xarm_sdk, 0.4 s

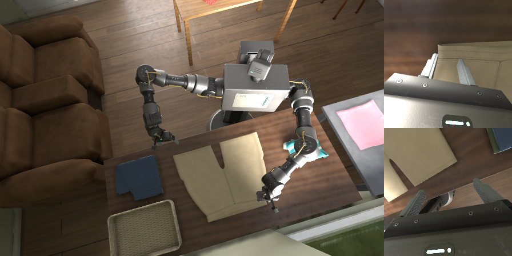R 381 -506 175, 12 27 -95, 5 -96 -27, 110. L 687 101 78, 23 7 -97, 7 -100 -6, 45. Base. Camera 712 -255 1367, -35 -8 -93, -7 100 -7
right.set_servo_cartesian([381.3, -506.2, 174.9, -164.2, -7.5, 0.7])
right.set_gripper_position(850)
left.set_servo_cartesian([686.9, 101.0, 77.6, -176.6, -13.6, 3.3])
left.set_gripper_position(348)
base.move(0.0, 0.0, 0.0)

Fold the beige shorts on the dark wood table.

right.set_servo_cartesian([381.0, -465.6, 120.6, -152.2, -15.1, 6.1])
left.set_servo_cartesian([687.0, 100.9, 77.7, -176.5, -13.6, 3.3])
